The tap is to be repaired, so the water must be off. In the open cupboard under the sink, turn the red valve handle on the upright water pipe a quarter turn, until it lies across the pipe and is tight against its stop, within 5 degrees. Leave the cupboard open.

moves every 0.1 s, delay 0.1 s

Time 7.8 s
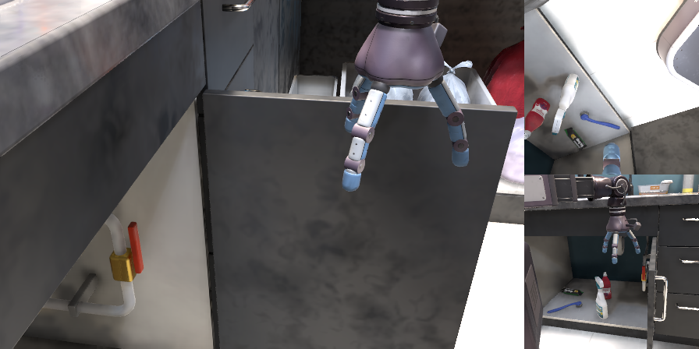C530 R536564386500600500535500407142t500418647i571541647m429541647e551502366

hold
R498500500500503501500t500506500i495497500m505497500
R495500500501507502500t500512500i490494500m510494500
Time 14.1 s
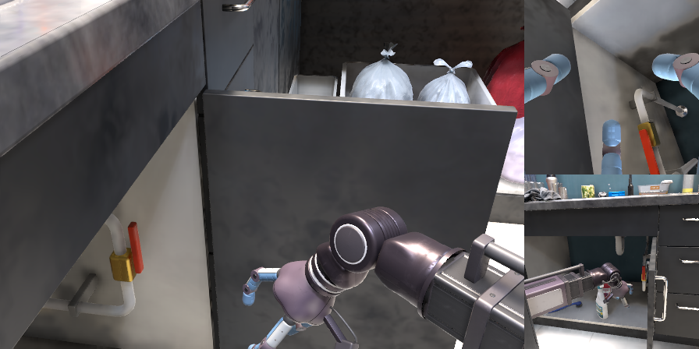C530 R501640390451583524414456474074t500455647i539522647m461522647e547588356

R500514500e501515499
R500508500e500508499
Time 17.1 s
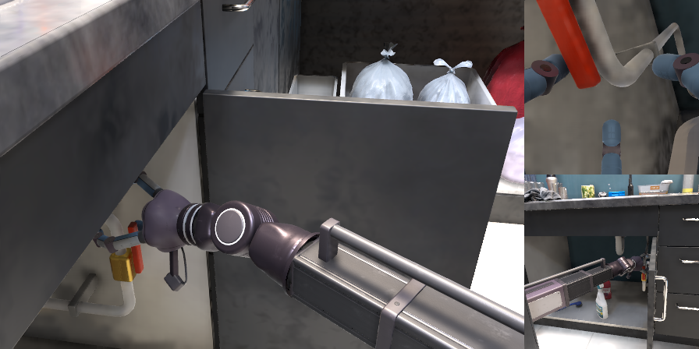C530 R444610420418525551450424458074t500455647i539522647m461522647e513594372

R499500497
R498499494
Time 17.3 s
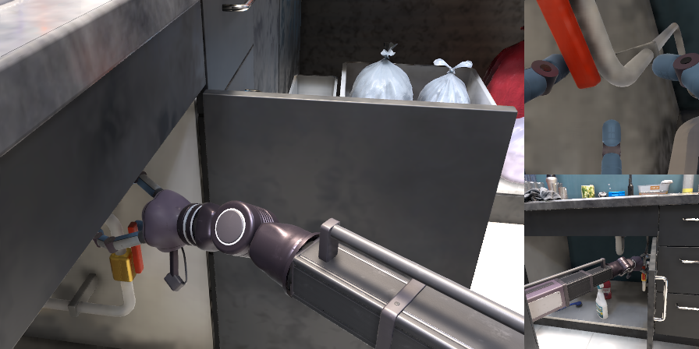C530 R444610420418525551450424458074t500455647i539522647m461522647e513594372

R498499491501499500500
R498500488502498499500
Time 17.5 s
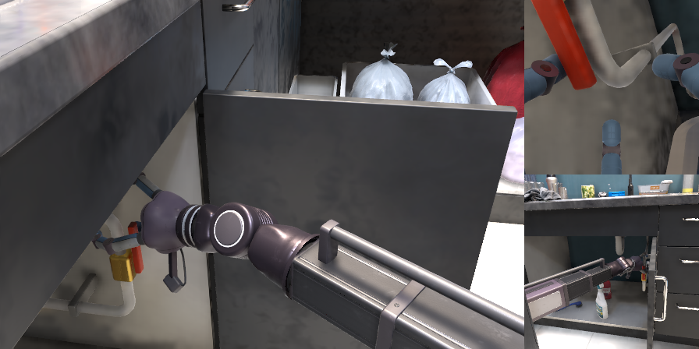C530 R443610419418525551450424457074t500455647i539522647m461522647e512594371

R497501485503497498500
R497502481503497497500
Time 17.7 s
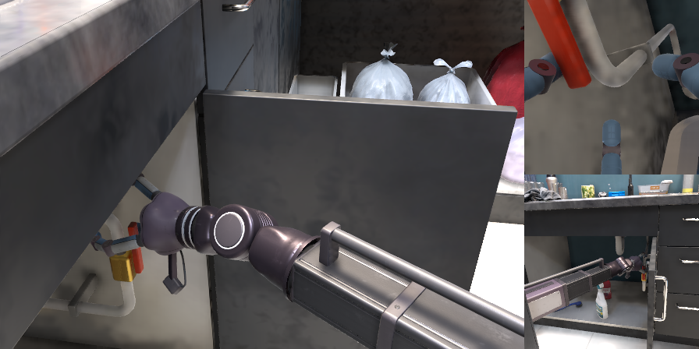C530 R443609418417525550450425455075t500452647i539522647m461522647e513594370

R496504480503497496500
R496506479502496496500t500504500
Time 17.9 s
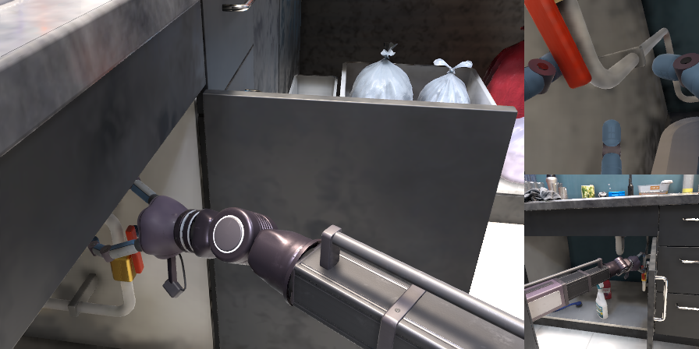C530 R443610415417525550450428452075t500452647i539522647m461522647e513594368

R496507480502496495500
R496508480501496495500t500505499
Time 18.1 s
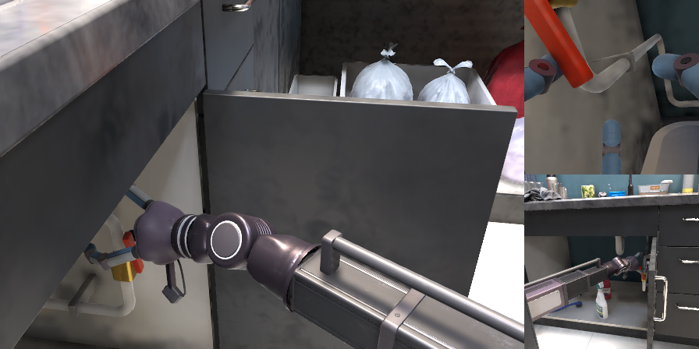C530 R442610413417526549449430450075t500453647i539522647m461522647e512594366

R496509481501496494500
R496511483501496493500
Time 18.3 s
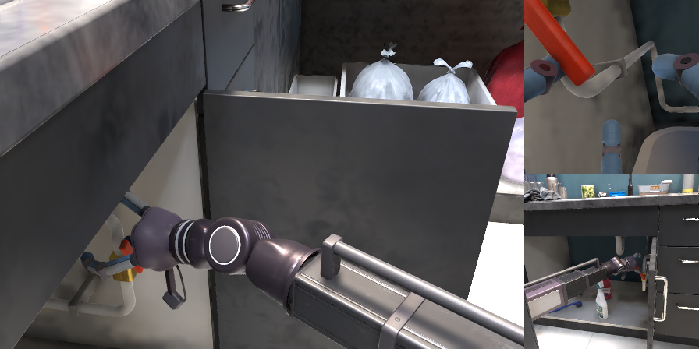C530 R442612409416529547448433447074t500454647i539522647m461522647e512594364

R497511485501496493500
R496512486500496493500
